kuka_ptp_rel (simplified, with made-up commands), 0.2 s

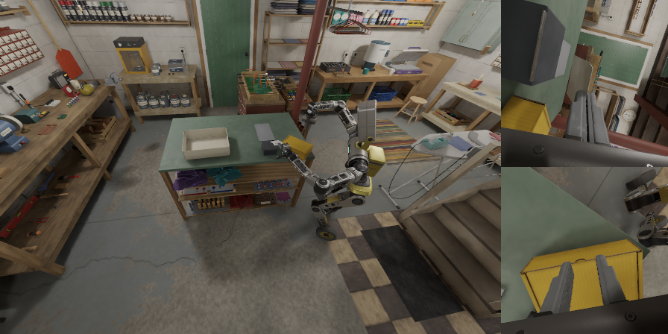R joints 126 40 -109 89 -61 97 -30, 451 -206 1038, -5 1 -100, -97 24 5, 28. L joints 84 46 -86 91 -70 9 -114, 627 85 1019, 67 -73 -14, 10 -10 99, 0. Torso joints 319. Base. Camera 463 1242 1925, 23 -66 -72, -93 -36 3

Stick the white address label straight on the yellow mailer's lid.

R: PTP_REL {A1 0.01, A2 -1.19, A3 0.00, A4 -1.30, A5 0.58, A6 0.08, A7 2.52}
L: PTP_REL {A1 10.22, A2 -0.69, A3 -14.27, A4 2.38, A5 -2.77, A6 -7.64, A7 9.76}
